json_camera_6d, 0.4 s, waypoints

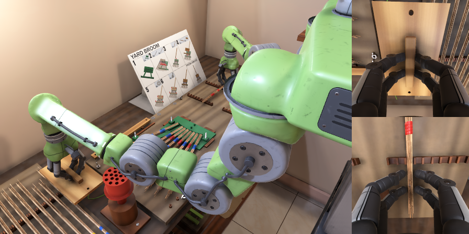R 270 -183 1411, 2 80 60, -77 -37 51, 15, tips 18 -15 147, 18 15 146, -18 15 147, -18 -15 146. L -341 178 863, 2 80 60, -64 47 -61, 11, tips 18 13 146, 18 -15 146, -18 -15 146, -18 13 146. Base. Camera 748, -2 -80 -60
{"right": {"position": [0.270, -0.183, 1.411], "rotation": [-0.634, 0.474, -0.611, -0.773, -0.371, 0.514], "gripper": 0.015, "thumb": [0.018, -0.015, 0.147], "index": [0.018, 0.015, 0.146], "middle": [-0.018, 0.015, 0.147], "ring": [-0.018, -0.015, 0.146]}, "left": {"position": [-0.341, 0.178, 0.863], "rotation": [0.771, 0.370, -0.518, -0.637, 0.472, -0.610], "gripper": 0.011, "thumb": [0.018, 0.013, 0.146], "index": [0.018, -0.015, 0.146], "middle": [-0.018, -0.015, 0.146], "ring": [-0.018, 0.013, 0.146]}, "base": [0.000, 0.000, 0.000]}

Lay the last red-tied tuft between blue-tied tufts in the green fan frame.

{"right": {"position": [0.270, -0.181, 1.413], "rotation": [-0.634, 0.475, -0.611, -0.773, -0.373, 0.512], "gripper": 0.012, "thumb": [0.018, -0.012, 0.146], "index": [0.018, 0.013, 0.146], "middle": [-0.018, 0.011, 0.146], "ring": [-0.018, -0.013, 0.146]}, "left": {"position": [-0.341, 0.177, 0.863], "rotation": [0.771, 0.371, -0.518, -0.637, 0.472, -0.609], "gripper": 0.000, "thumb": [0.018, -0.008, 0.135], "index": [0.017, 0.017, 0.128], "middle": [-0.019, 0.016, 0.129], "ring": [-0.019, -0.016, 0.130]}, "base": [0.000, 0.000, 0.000]}
